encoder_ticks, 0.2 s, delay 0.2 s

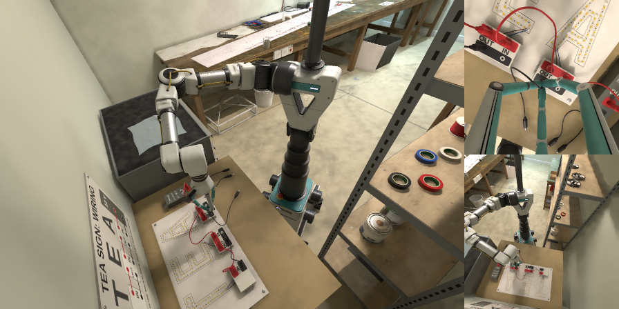R joints 108 45 -116 92 -82 72 -18, 570 -199 67, 6 0 -100, -48 -88 -3, 2, tips 0 -6 197, 6 3 197, -7 5 198. Torso joints 322. Base. Camera 860 178 835, -56 -42 -72, -50 86 -11
3281,2562,725,3094,1114,2867,1846,2,0,-6,197,6,3,197,-7,5,198,322,0,0,2048

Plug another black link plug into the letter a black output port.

3263,2558,721,3086,1105,2854,1844,55,0,25,181,-33,-19,172,34,-19,172,322,0,0,2048
